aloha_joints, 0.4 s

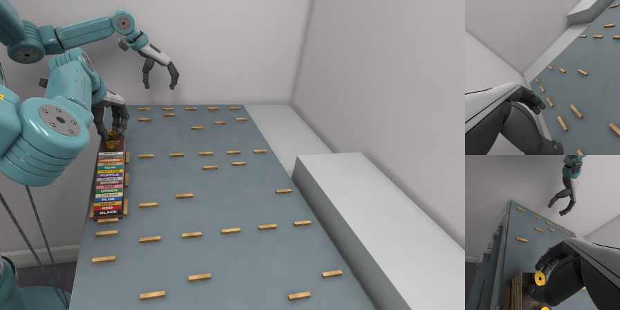R joints 55 -3 -88 95 24 -69 45, 332 171 82, 0 -1 -100, 61 79 -1, 28, tips 15 26 124, 24 68 126, 7 69 126. L joints 10 39 11 97 42 -71 -4, 473 459 104, 0 0 -100, -100 0 0, 66, tips 15 -7 124, 21 -87 126, 4 -87 125. Torso joints 363. Base. Camera 413 -629 512, 26 81 -52, 97 -24 10
[0.169, 0.686, 0.197, 1.700, 0.729, -1.233, -0.072, 0.68, 0.015, -0.007, 0.124, 0.021, -0.087, 0.126, 0.004, -0.087, 0.125, 0.952, -0.045, -1.544, 1.650, 0.424, -1.206, 0.788, 0.29, 0.015, 0.026, 0.124, 0.024, 0.068, 0.126, 0.007, 0.069, 0.126, 0.363, 0.000, 0.000, 0.000]

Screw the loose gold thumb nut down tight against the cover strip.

[0.168, 0.686, 0.197, 1.700, 0.729, -1.233, -0.072, 0.68, 0.015, -0.007, 0.124, 0.021, -0.087, 0.126, 0.004, -0.087, 0.125, 1.065, 0.000, -1.583, 1.589, 0.759, -0.957, 0.367, 0.29, 0.015, 0.025, 0.124, 0.024, 0.068, 0.125, 0.007, 0.069, 0.126, 0.363, 0.000, 0.000, 0.000]
